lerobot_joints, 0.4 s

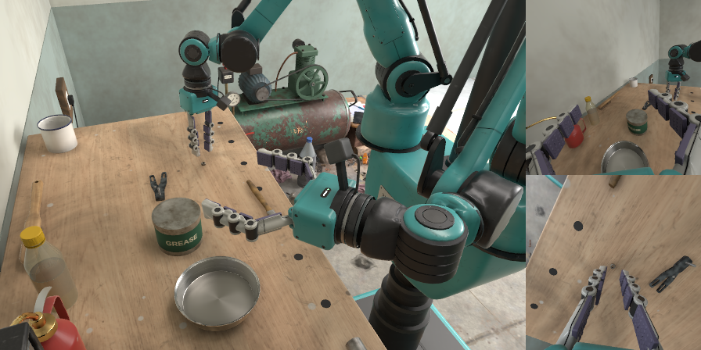R joints 22 30 141 2 89 45, 486 -350 59, 3 2 -100, 92 39 4, 27. L joints 23 19 151 86 75 94, 532 119 291, 61 -79 -7, -79 -62 5, 116. Torso joints 197. Camera 649 543 619, -28 -76 -59, -94 35 1
{"right_j1.pos": 21.7, "right_j2.pos": 29.5, "right_j3.pos": 141.4, "right_j4.pos": 1.8, "right_j5.pos": 88.6, "right_j6.pos": 45.3, "right_grip.pos": 23, "left_j1.pos": 22.5, "left_j2.pos": 19.1, "left_j3.pos": 151.5, "left_j4.pos": 85.8, "left_j5.pos": 74.7, "left_j6.pos": 93.7, "left_grip.pos": 100, "t1.pos": 197.0}

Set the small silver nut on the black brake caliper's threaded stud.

{"right_j1.pos": 21.0, "right_j2.pos": 30.8, "right_j3.pos": 141.4, "right_j4.pos": 0.2, "right_j5.pos": 89.9, "right_j6.pos": 44.8, "right_grip.pos": 23, "left_j1.pos": 22.5, "left_j2.pos": 19.1, "left_j3.pos": 151.5, "left_j4.pos": 85.9, "left_j5.pos": 74.7, "left_j6.pos": 93.7, "left_grip.pos": 100, "t1.pos": 197.0}
